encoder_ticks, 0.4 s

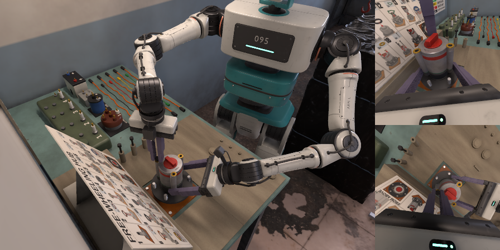R joints 85 20 -77 65 81 -98 26, 577 -139 985, 0 0 -100, -30 95 0, 14. L joints 48 22 -63 76 93 -39 130, 559 -75 890, 23 -83 -50, -96 -27 0, 95. Torso joints 408. Base. Camera 964 210 1602, -62 -38 -68, -53 85 1
3010,2276,1167,2783,2965,939,2342,14,2598,2298,1333,2909,3102,1599,3528,95,408,0,0,2048

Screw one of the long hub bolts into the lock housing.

3001,2272,1183,2781,2952,930,2906,7,2597,2299,1333,2910,3100,1600,3529,86,408,0,0,2048
